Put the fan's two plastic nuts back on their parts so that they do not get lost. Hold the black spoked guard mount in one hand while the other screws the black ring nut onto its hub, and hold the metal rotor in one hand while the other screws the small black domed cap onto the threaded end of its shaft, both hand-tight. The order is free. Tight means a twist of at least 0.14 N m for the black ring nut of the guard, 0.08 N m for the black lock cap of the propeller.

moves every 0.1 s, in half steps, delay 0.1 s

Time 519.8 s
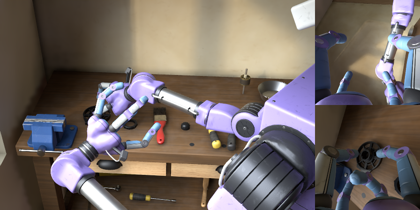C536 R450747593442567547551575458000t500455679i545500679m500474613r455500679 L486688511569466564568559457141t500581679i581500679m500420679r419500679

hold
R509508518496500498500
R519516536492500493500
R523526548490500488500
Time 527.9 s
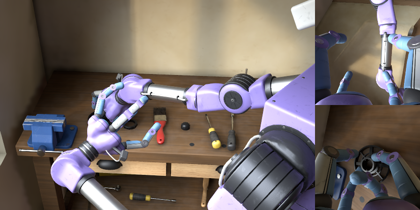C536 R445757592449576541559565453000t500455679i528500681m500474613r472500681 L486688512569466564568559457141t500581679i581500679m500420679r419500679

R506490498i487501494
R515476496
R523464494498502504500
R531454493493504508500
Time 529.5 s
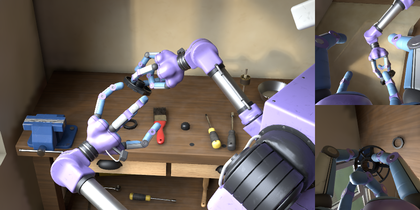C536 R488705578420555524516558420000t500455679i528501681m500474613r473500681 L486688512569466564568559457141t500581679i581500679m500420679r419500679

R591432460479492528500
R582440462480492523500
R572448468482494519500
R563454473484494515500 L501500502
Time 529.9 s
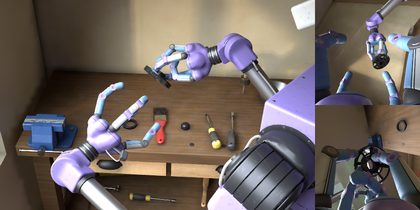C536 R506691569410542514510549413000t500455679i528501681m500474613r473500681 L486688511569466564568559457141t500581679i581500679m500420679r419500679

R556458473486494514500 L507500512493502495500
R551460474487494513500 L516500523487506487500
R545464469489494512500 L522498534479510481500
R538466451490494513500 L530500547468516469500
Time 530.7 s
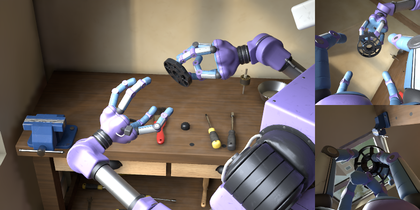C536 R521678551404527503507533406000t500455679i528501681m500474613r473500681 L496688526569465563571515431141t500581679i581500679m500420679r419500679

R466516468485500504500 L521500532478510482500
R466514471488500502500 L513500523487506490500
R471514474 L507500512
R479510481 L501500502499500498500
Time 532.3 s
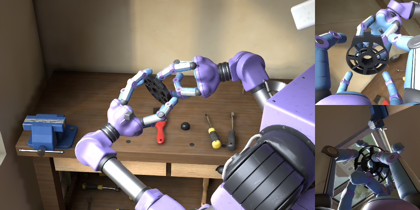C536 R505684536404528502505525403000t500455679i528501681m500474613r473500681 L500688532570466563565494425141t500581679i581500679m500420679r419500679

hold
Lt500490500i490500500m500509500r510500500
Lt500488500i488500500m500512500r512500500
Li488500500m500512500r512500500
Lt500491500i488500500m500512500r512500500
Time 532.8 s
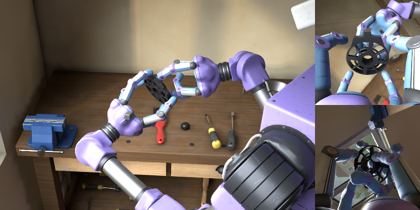C536 R505684536404528502506525403000t500455679i528501681m500474613r473500681 L500688532570466563565494425127t500573679i574500679m500426679r426500679

Lt500489500i488500500m500512500r512500500
Lt500498500i498500500m500502500r502500500
Lt500493498i489500498m500510498r510500498
Lt500484496i475501494m500522494r523500495
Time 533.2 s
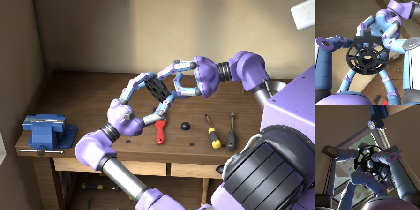C536 R505684536404528502506525403000t500455679i528500681m500474613r473500681 L500687532570466563565494425109t500565680i565500679m500437679r437500679

Lt500475494i464501490m500534490r534500490
hold
R500500500 Lt500477494m500531491
hold
Li466502490
hold
hold
Ri506500500r494500500
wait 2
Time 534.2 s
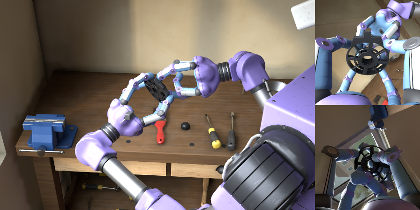C536 R505685536404528502506525403000t500455679i530501681m500474613r471500681 L500688532570466563565494425103t500563678i563499678m500440678r440500678

Ri506500499r494500499 Li466503490r531499491
Ri506500499r494500499
Ri506499499r494500499
Ri506499499r494500499
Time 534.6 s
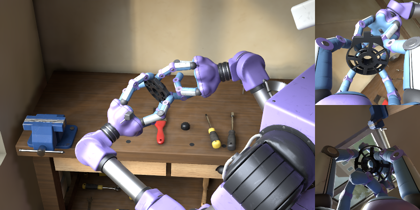C536 R505684536404528502506525403000t500455679i536501680m500474613r464500680 L500688532570466563565494425103t500563678i563499678m500440678r440500678

Ri505499499r495500499
Li466504490
hold
hold
R513494513
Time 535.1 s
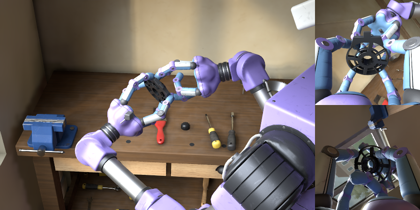C536 R505685536404528502506525403000t500455679i542500679m500474613r458500679 L500688532570466563565494425103t500563678i563499678m500440678r440500678

R527486524502500499500
R536482532507498499500
R535480534512496498500
R536484538519496495500
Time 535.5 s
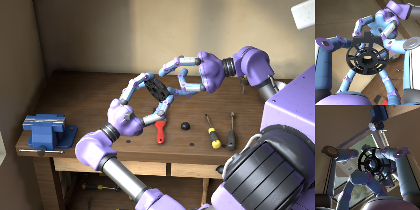C536 R510682541404529502506527404000t500455679i542500679m500474613r458500679 L500688532570466563565494425103t500563678i563499678m500440678r440500678

R534486542528494493500 Li465505490
R523498551530494489500 L495500494
R502520570527496483500 L488500482501500502500
R478542574524498478500 L479502468501498502500
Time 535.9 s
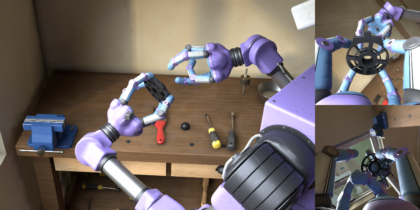C536 R517680550406534504512543410000t500455679i542500679m500474613r458500679 L499687532570466563565494425103t500563678i563499678m500440678r440500678

R456552561522498477500 L475500459503498503500
R445558547521498475500 L473500457
R433566541520498471500 L476498463503500500500
R426574542524498466500 L482500471503500500500
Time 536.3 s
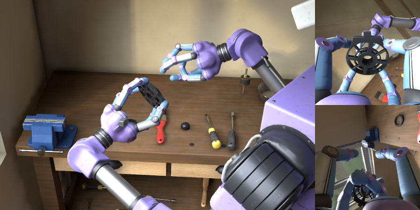C536 R510690563412547508522554419000t500455679i542500679m500474613r458500679 L494688524569466564566496425103t500563678i563500678m500440678r440500678

R419578542525496462500 L488500482
R414580543526494459500
R416586542525494457500
R420592538523492456500 Li465506490r531499491
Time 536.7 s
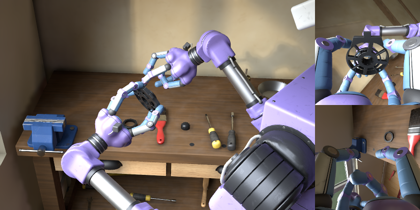C536 R494707573426566514540559430000t500455679i542500679m500474613r458500679 L492688520569466563567497425103t500563678i563500678m500440678r440500678

R428598535523490458500
R437604530520490461500
R449612523518490465500
R461616516516490469500
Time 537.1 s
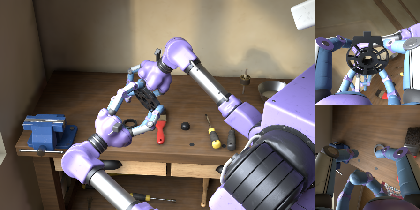C536 R480728582447583520562553443000t500455679i542500679m500474613r458500679 L492688520569466563567497425103t500563678i563500678m501440678r440500678

R473606509511492476500
R481586505506496485500
R488564502505498493500
R493546501
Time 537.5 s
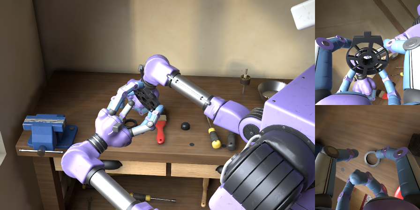C536 R474750585462589524574545450000t500455679i542500679m500474613r458500679 L492688520569466563567497425103t500563678i563500678m501440678r440500678

R495528497
hold
hold
hold
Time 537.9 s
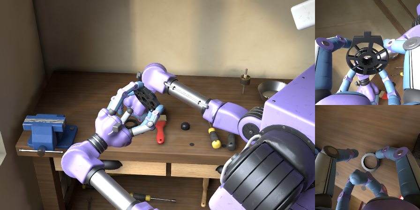C536 R473756585463589525575545451000t500455679i542500679m500474613r458500679 L492688520569466563566497425103t500563678i563500678m501440678r440500678

hold
R500500500
R501504504
R502506506
R503510503
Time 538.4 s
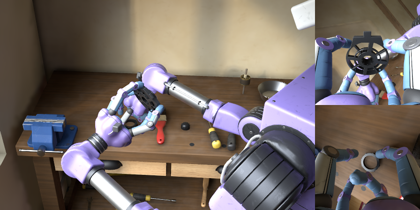C536 R473757586462589525575545451000t500455679i542500679m500474613r458500679 L492688520569466563566497425103t500563678i563500678m501440678r440500678

R500510500 Li465507490m499530492
R500512500
R500512500
R502512499
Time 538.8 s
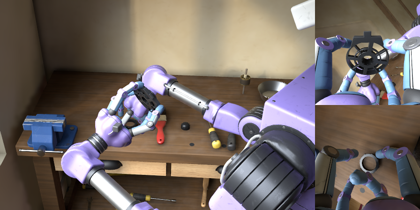C536 R473759586462589525575545451000t500455679i542500679m500474613r458500679 L492688520569466563566497425103t500563678i563500678m501440678r440500678

R500512500
R501512502
R500500500r499500501
Ri501501501r498500502
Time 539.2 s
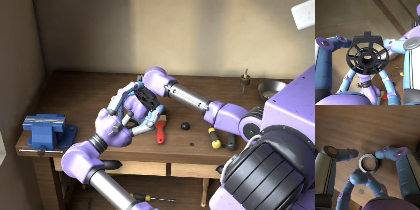C536 R473760586462589525575545451000t500455679i542499678m500474613r458499678 L492688520569466563566497425103t500563678i563500678m501440678r440500678

Ri501502501r497501502
Ri500501501r497502502
hold
Ri500500499r497503501
Ri500499499r497503499
R500502500
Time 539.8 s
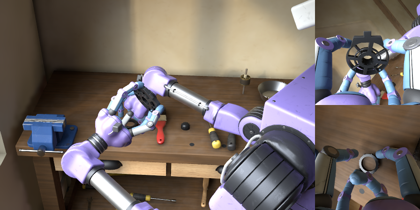C536 R473760586462589525575545451000t500455679i542500679m500474613r458500680 L492688520569466563566497425103t500563678i563500678m501440678r440500678

Rr497502498
R501500502r499501499
Rr501500500
Rr503498501
R500500500i494500501r506498501
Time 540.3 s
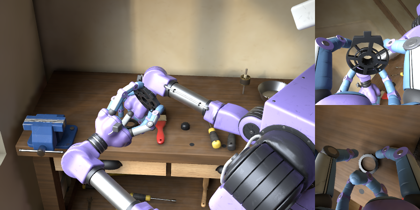C536 R473760586462589525575545451000t500455679i542500679m500474613r456501678 L492688520569466563566497425103t500563678i563500678m501440678r440500678

Rr506498501
Rr506500501
Ri494501501r506500501
Ri494502501r506501501
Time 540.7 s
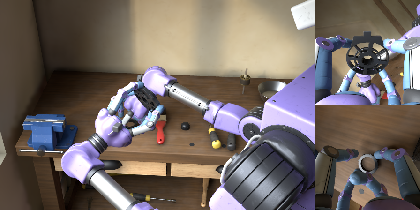C536 R473760586462589525575545451000t500455679i538499680m500474613r461499680 L492688520569466563566497425103t500563678i563500678m501440678r440500678

hold
Ri492502499r507502500
Ri488502497r510503498
Ri487502495r511503497
Ri487501495
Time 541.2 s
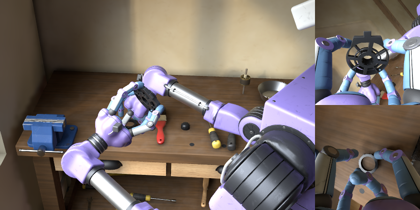C536 R473759586462589525575545451000t500455679i537500682m500474613r462500682 L492688520569466563566497425103t500563678i563500678m501440678r440500678

Ri487501495
Ri487500495 Lt500476494i465507489m498529492r530500491
Ri487499495
Ri487498495
R502500499
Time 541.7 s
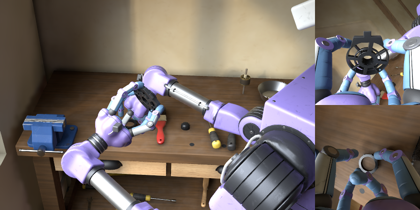C536 R473759586462589525575545451000t500455679i536501682m500474613r462500682 L492688520569466563566497425103t500563678i563500678m500440678r440500678

R502492499
R500480500494510502500
R498470501488526507500
R500470500479546512500i491503496
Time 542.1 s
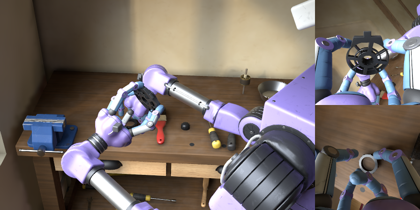C536 R474757586462589524573545449000t500455679i536499681m500474613r462503682 L492688520569466563566497425103t500563678i563500678m500440678r440500678

R500478497468562518500i488504495
R500484497462574520500i487505495
R504486499462578520500
R503488497461578519500i487501495
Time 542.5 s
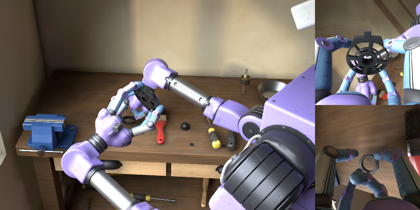C536 R474752586462590522539537416000t500455679i535502681m500474613r462503683 L492688520569466563566497425103t500563678i563500678m500440678r440500678

R502492496459578520500i487497495
R502492496458578518500
R503492495460578517500
R503492495460578514500
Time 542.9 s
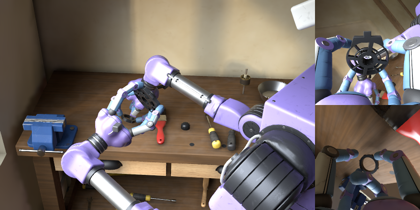C536 R474750585460590518482511402000t500455679i535501681m500474613r461503683 L492688520569466563566497425103t500563678i563500678m500440678r440500678

R504494492459580515500
R505494493459580515500
R505496493460578514500
R503498495459578513500 Li464508489m498528493
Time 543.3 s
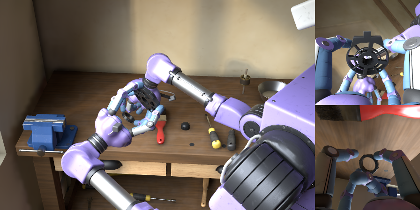C536 R475749583459590514431480430000t500455679i535500681m500474613r461503683 L492688520569466563566497425103t500563678i563500678m500440678r440500678

R505498493458580511500
R506498495458580511500
R505498493458578511500
R505500493459578510500
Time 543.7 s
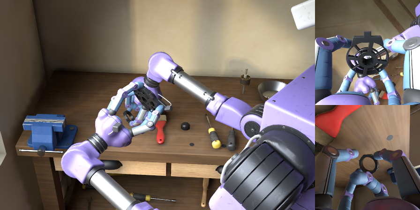C536 R476748582459591511409460487000t500455679i535500681m500474613r461503683 L492688520569466563566497425103t500563678i563500678m500440678r440500678

R505500493458580508500
R504500492458580508500
R505500493458578508500
R505502493457578507500
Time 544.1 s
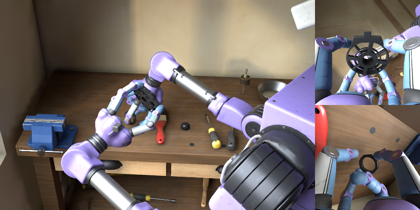C536 R477748580458590507423460550000t500455679i535500681m500474613r461503683 L492688520569466563566497425103t500563678i563500678m500440678r440500678

R505502493455578505500
R503502495457578504500
R505502493457580504500
R505504493457580504500
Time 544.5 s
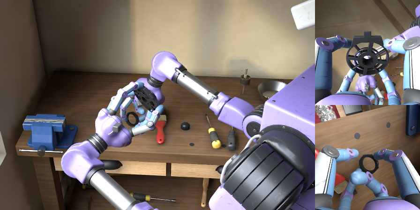C536 R478749578457590503467481592000t500455679i535500681m500474613r461503683 L492688520569466563566497425103t500563678i563500678m500440678r440500678

R505506493458578503500
R503506495457578501500
R503506495456578500500
R503508495456580500500
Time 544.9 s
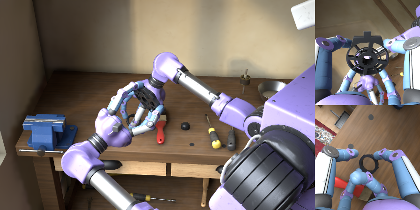C536 R479750577457590500523512597000t500455679i535500681m500474613r461503683 L492688520569466563566497425103t500563678i563500678m500440678r440500678

R503510495456580500500
R502512496456578500500
R502512499458578498500
R502518499462570497500
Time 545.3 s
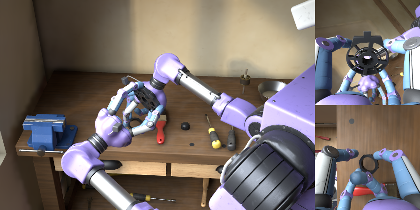C536 R480751576456590496571538560000t500455679i535500681m500474613r461503683 L492688520569466563566497425103t500563678i563500678m500440678r440500678

R502526499466560496500
R502530499478540498500
R502528499490518500500
R502520499
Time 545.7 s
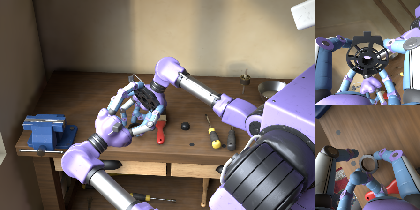C536 R480756576456589493588545515000t500455679i535500681m500474613r461503683 L492688520569466563566497425103t500563678i563500678m500440678r440500678

hold
hold
Ri500500499r506500498
Ri506500499r495500500
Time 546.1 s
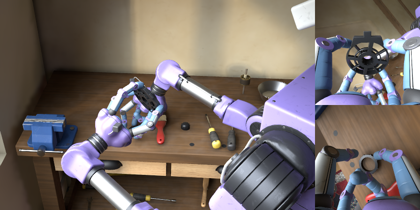C536 R480759575455589493588546513000t500455679i535500681m500474613r461502683 L492688520569466563566497425103t500563678i563500678m500440678r440500678

Rr493500500
Ri506500499r491501501
Ri506500501r491501502
Ri503500501r494502502 Lt501477494i465509489m498527493r529500492
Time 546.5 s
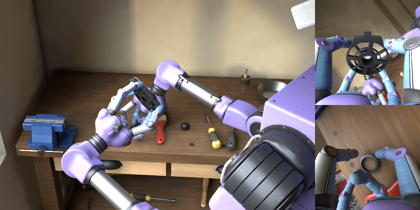C536 R480759576455589493588545513000t500455679i542500680m500474613r457502682 L492688520569466563566497425103t500563678i563500678m500440678r440500678

R500502500i500500501r498502502
Rr502503501
Rr506503500
Rr508503499
Rr510503498
Rr510503497
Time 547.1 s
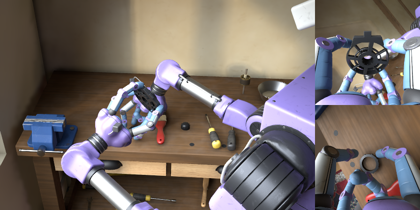C536 R480758575455589493588546513000t500455679i543500681m500474613r458502684 L492688520569466563566497425104t500564678i563501678m500440678r440501678

hold
Rr501502498
Rr494500500
Rr491499501
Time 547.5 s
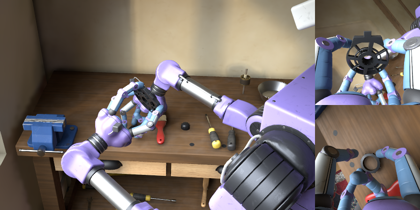C536 R480759575455589493588545513000t500455679i543500681m500474613r466504681 L492688520569466563566497425104t500564678i563501678m500440678r440501678

Rr488498503
Rr487497503
R500490500502498499500 L495500491
R500472500502496499500r494499502 L486500476
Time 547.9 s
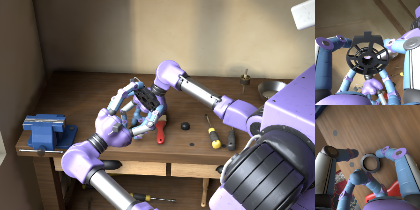C536 R480759576455589493588545513000t500455679i543500681m500474613r457501682 L492688520569466563566497425104t500564678i563501678m500440678r440501678

R497464500512478498500r501500500 L483500473501500502500
R497476500524450498500i501500499r503500498 L489500486
R498490501533432496500i501500498r501500498
R498496501535424495500i502500498 L500500500
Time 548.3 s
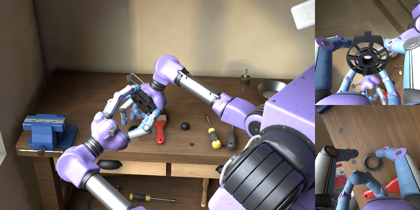C536 R480754575457590494584542533000t500455679i543500681m500474613r453500683 L489688516570466563567498425104t500564678i563501678m500440678r440501678

R497494500535422495500r500500498
R499496498533420494500
R500494500532420495500r501500498
R500496500531420493500r502500498
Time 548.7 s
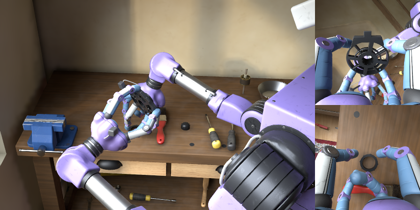C536 R480753575464593494552525581000t500455679i545500679m500474613r453500681 L489688516570466563567498425104t500564678i563501678m500440678r440501678

R498498501529420495500
R497496500528418493500
R500496500526418494500
R497496500523418494500
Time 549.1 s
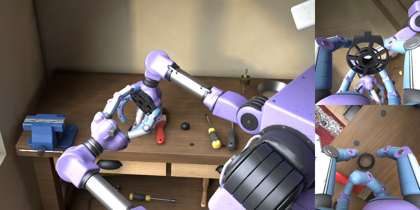C536 R480752576471596496497504600000t500455679i545500679m500474613r455500679 L489688516570466563566498425104t500564678i563501678m500440678r440501678

R499498498522418492500
R497496500522418492500
R500496500521416494500
R500496500519416492500
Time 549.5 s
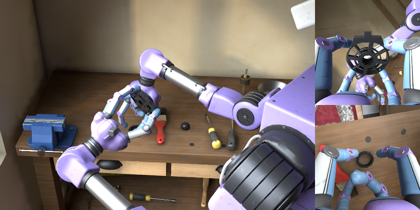C536 R480751575478597496441489580000t500455679i545500679m500474613r456500679 L489688516570466563566498425104t500564678i563501678m500440678r440501678

R498496501517416492500 Lt501476494m498526494
R497496500514416492500
R499496498514416492500
R499496498514416492500
